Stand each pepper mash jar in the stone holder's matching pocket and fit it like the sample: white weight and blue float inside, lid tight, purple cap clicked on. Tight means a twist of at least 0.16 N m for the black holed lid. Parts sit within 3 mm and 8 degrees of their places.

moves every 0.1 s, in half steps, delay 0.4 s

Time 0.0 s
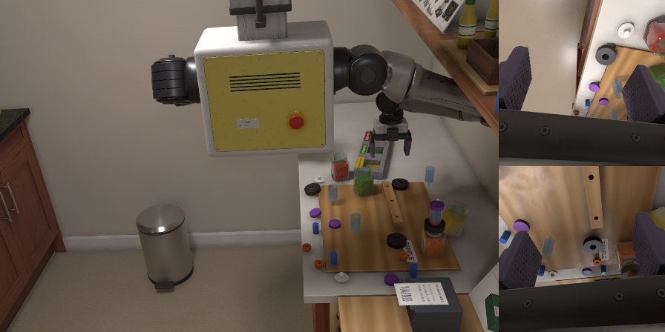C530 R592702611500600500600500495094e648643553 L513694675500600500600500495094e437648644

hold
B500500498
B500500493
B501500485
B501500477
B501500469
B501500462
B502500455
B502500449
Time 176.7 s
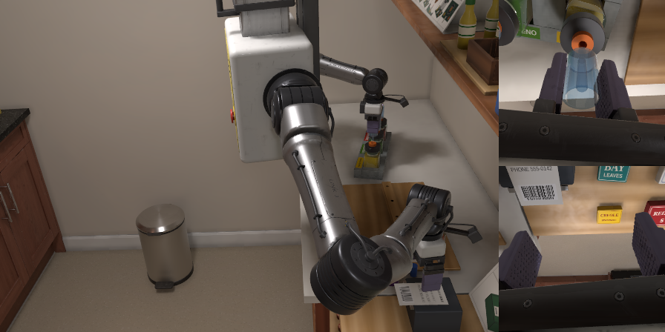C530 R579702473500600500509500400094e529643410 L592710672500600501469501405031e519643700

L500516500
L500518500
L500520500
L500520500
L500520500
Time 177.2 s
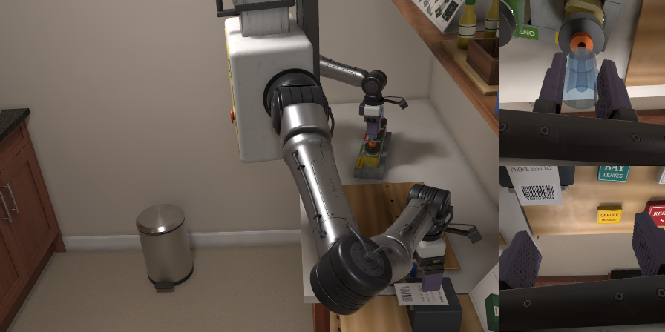C530 R579702473500600500509500400094e529643410 L592712672500600501469500405031e519644700

L500518500
hold
L500504500
hold
hold
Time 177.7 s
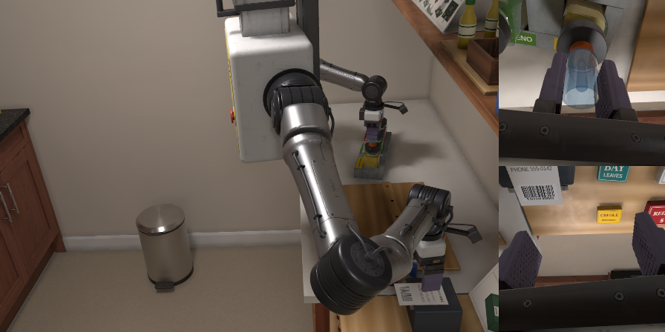C530 R579702473500600500509500400094e529643410 L592717672500600501469500405031e519647699

L500502500500500500519
hold
hold
hold
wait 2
L500486500
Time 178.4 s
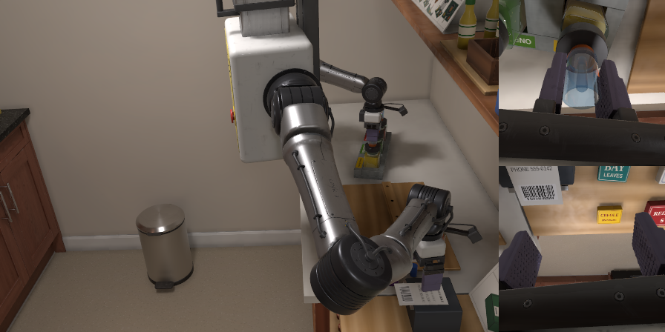C530 R579702473500600500509500400094e529643410 L592718672500600500469500405033e519647699

L499462498
L496442495
L491436486
L480450468500500500495
L464472444498502501500
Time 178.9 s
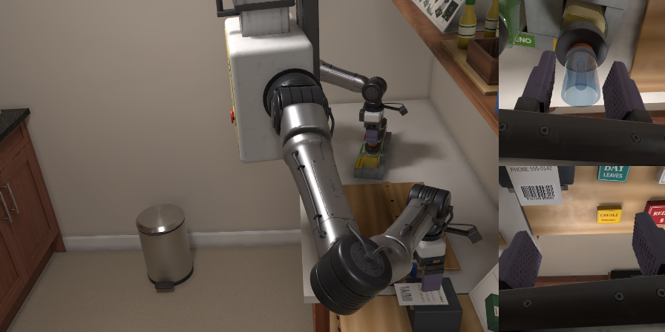C530 R579702473500600500509500400094e529643410 L592717672500600500469500405050e519647699

L447500423
L437520406500502500500
L430536396500504500495
L429544395
L429548395498502501495
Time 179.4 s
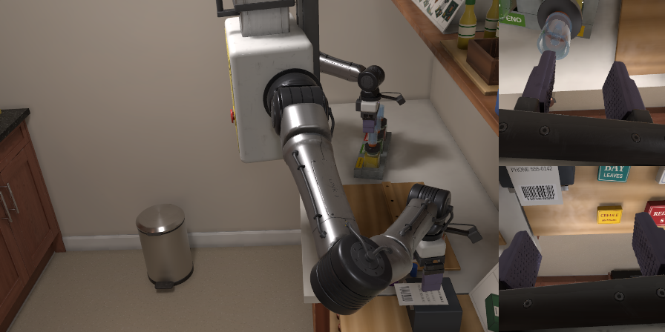C530 R579702473500600500509500400094e529643410 L586705663500600500468500405049e517641702

L430548394498502501500
L430548394500504500500
L429548395
L428548393500502500500
L429548395498502501500e489580436
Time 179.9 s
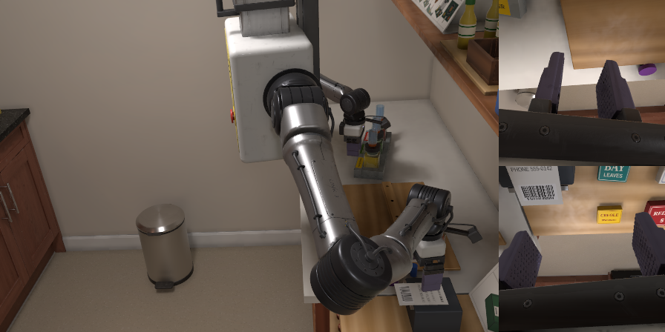C530 R579702473500600500509500400094e529643410 L568715637500600500466500406035e515651698

L430548396498504501500
L430548396
L430546398500502500500
L435544403500504500500
L445538420
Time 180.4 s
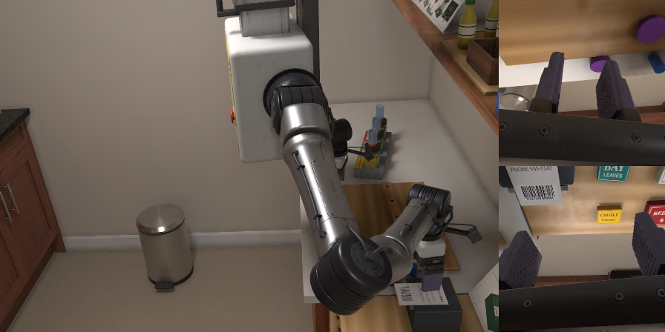C530 R579702473500600500509500400094e529643410 L550728610500600500464500407035e512672684

L459530440
L476518465
hold
L499502498
hold
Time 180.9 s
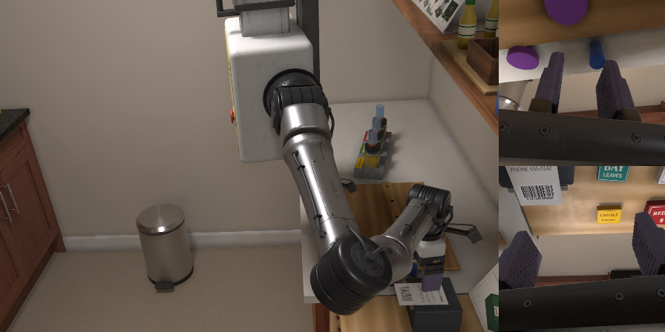C530 R579702473500600500509500400094e529643410 L534739586500600500461500408035e506689664

hold
L499512503
L500522504
L500526504
L501524502500500500497
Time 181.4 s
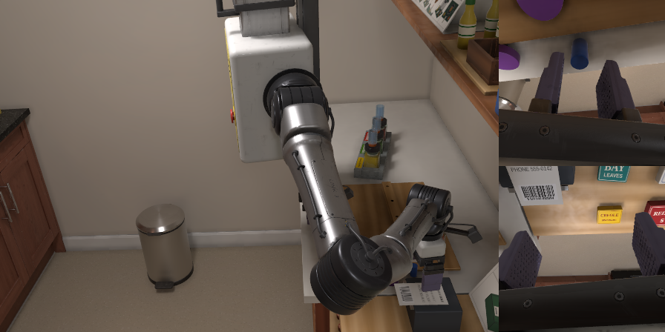C530 R579702473500600500509500400094e529643410 L531740583500600500461500408035e504692660

hold
hold
L500500500
L500500500500500500497
hold
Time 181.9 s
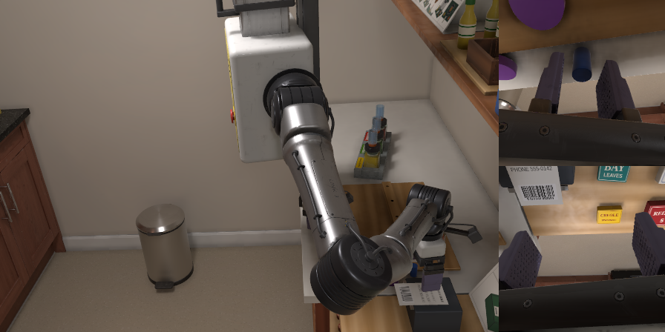C530 R579702473500600500509500400094e529643409 L531746583500600500461500408035e504692660

L500500500500500500497
hold
L500500500500500500497
hold
L500500500500500500497
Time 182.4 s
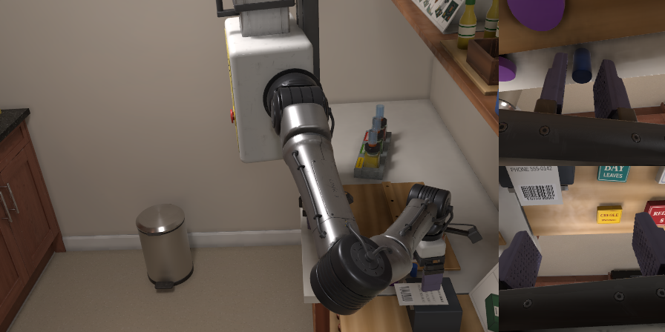C530 R579702473500600500509500400094e529643409 L531746583500600500461500408026e504692660

hold
L500500500500500500497
hold
L500500500500500500497
hold
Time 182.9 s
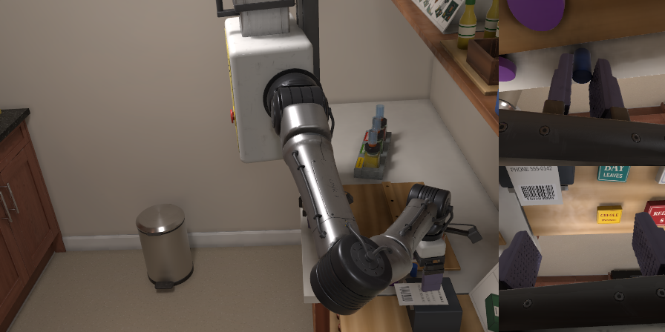C530 R579702473500600500509500400094e529643410 L531746583500600500461500408020e504692660

L500496500
L502476504
L506454513e512490516
L520446537
L535450563
L547456588500498500500
L557458603
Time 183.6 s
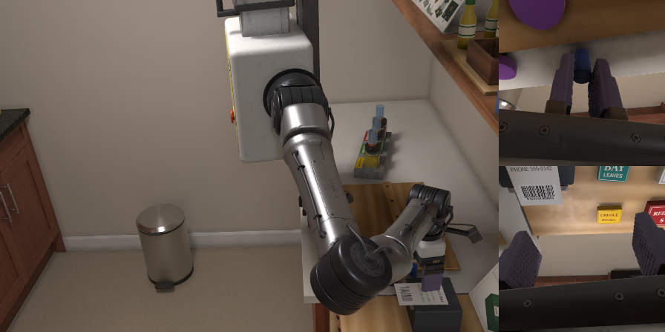C530 R579702473500600500509500400094e529643410 L531744583500600500461500408018e504692660

L561458612
L562458614500498500500
L561458612
L563456612500498500500
L563458612
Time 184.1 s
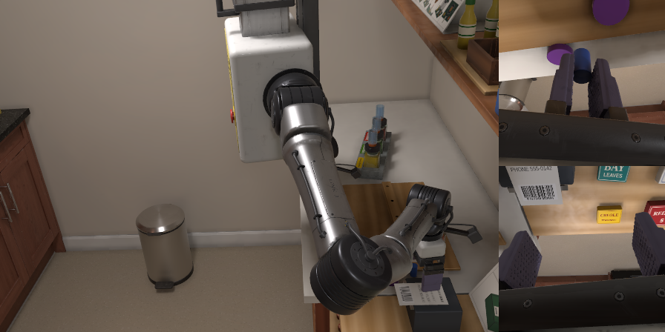C530 R579702473500600500509500400094e529643410 L541731601500600500462500407018e508680676

L561458612500498500500
L561458612
L562458614502498499500
L562458614502498499500
L561458612500496500500
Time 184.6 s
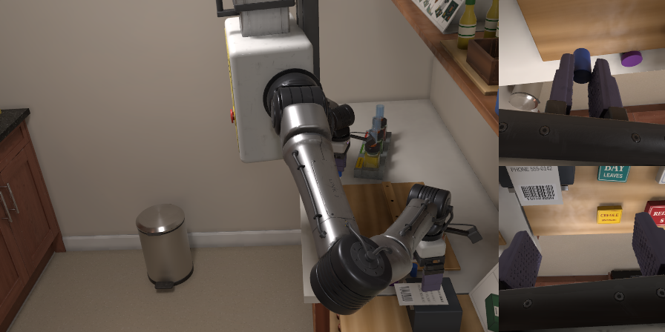C530 R579702473500600500509500400094e529643409 L557720630500600500463500407018e511656695

L561458612
L563460612
L564462613502498499500
L562466614
L563470616
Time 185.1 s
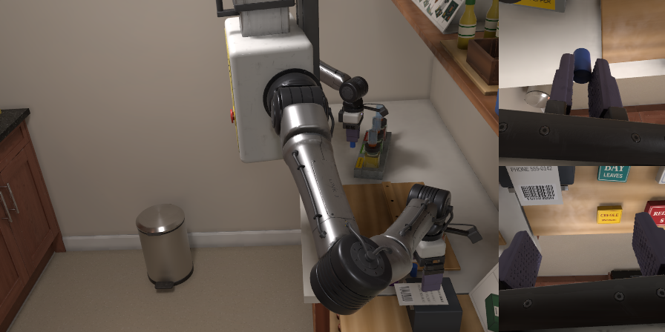C530 R579702473500600500509500400094e529643410 L574709659500600500465500406018e511635704

L563476616500498500500
L563486616
L563496616502498499500
L563502612502498499500
L558504601
